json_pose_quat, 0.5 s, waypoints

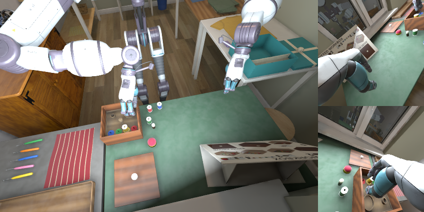R 518 -133 150, 14 -7 -99, 89 -43 16, 31, tips 21 32 154, 34 84 155, 9 84 155. L 503 363 162, 0 0 -100, -91 42 0, 21, tips 21 -29 154, 22 -87 155, 9 -55 93. Base. Camera 939 -33 745, -56 5 -83, 18 98 -7
{"right": {"position": [0.518, -0.133, 0.150], "rotation": [0.066, 0.844, 0.530, 0.042], "gripper": 0.031, "thumb": [0.021, 0.032, 0.154], "index": [0.034, 0.084, 0.155], "middle": [0.009, 0.084, 0.155]}, "left": {"position": [0.503, 0.363, 0.162], "rotation": [0.001, -0.541, 0.841, 0.002], "gripper": 0.021, "thumb": [0.021, -0.029, 0.154], "index": [0.022, -0.087, 0.155], "middle": [0.009, -0.055, 0.093]}, "base": [0.000, 0.000, 0.000]}

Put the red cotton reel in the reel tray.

{"right": {"position": [0.455, -0.067, 0.102], "rotation": [0.071, 0.791, 0.606, 0.053], "gripper": 0.037, "thumb": [0.021, 0.029, 0.154], "index": [0.034, 0.087, 0.154], "middle": [0.009, 0.087, 0.154]}, "left": {"position": [0.503, 0.363, 0.163], "rotation": [0.002, -0.541, 0.841, 0.001]}}
